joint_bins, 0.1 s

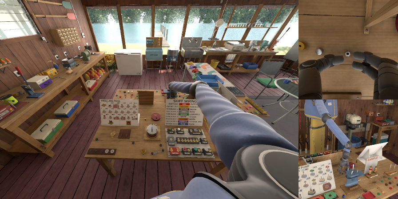R joints 74 37 -113 35 -62 19 31, 885 -631 18, -5 3 -100, 43 90 1, 22, tips 0 -23 158, 15 21 160, -15 21 160. Torso joints 923. Base. Camera 138 -41 937, 72 -28 -64, -37 -93 0

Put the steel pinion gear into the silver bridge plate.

127 126 126 125 130 130 129 36 128 128 128 128 128 128 128 128 128 128 128 128 128
